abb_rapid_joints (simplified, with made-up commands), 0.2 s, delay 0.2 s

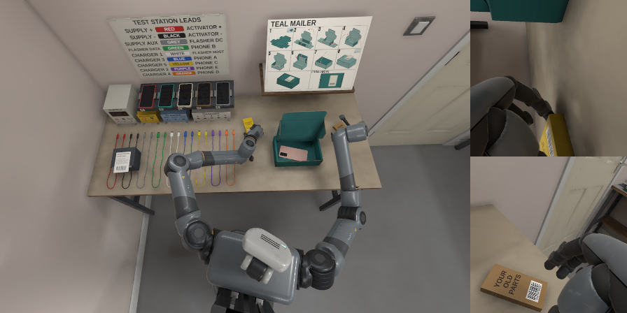R joints 52 41 -22 76 23 -87 73, 749 -355 948, 22 16 -96, 63 -78 2, 82, tips 17 -3 124, 28 96 125, 6 96 125, -17 96 121. L joints 80 55 -101 98 10 -48 49, 714 136 839, 58 48 -65, -69 72 -9, 40, tips 16 -6 123, 27 -80 125, 6 -45 63, -14 -42 57. Torso joints 535. Base. Camera 67 38 1940, 39 13 -91, 23 -97 -3
T_ROB_R: MoveAbsJ [52.0,41.0,-21.7,75.7,22.5,-87.1,73.3], v10, fine, tool0;
T_ROB_R: g_MoveTo 81.9;
T_ROB_R: Set_thumb [16.7,-2.6,123.9];
T_ROB_R: Set_index [28.1,95.9,124.6];
T_ROB_R: Set_middle [5.6,95.8,124.5];
T_ROB_R: Set_ring [-17.0,95.9,121.0];
T_ROB_L: MoveAbsJ [79.6,55.0,-100.6,97.9,10.2,-48.2,48.7], v10, fine, tool0;
T_ROB_L: g_MoveTo 40.3;
T_ROB_L: Set_thumb [15.8,-5.8,123.5];
T_ROB_L: Set_index [26.6,-80.2,124.8];
T_ROB_L: Set_middle [5.6,-44.9,63.4];
T_ROB_L: Set_ring [-13.5,-42.3,56.6];
Set_torso [535.1];
Set_base [0.0,0.0,0.0];

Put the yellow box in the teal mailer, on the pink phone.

T_ROB_R: g_MoveTo 81.5;
T_ROB_R: Set_thumb [16.8,-2.5,124.0];
T_ROB_R: Set_index [28.3,95.3,124.6];
T_ROB_R: Set_middle [5.6,95.9,124.5];
T_ROB_R: Set_ring [-17.3,96.1,121.0];
T_ROB_L: MoveAbsJ [82.1,57.8,-100.7,95.9,23.1,-35.6,42.0], v60, fine, tool0;
T_ROB_L: g_MoveTo 54.1;
T_ROB_L: Set_thumb [16.8,1.6,123.4];
T_ROB_L: Set_index [27.5,-93.6,124.8];
T_ROB_L: Set_middle [5.6,-44.3,73.2];
T_ROB_L: Set_ring [-13.3,-40.3,65.5];
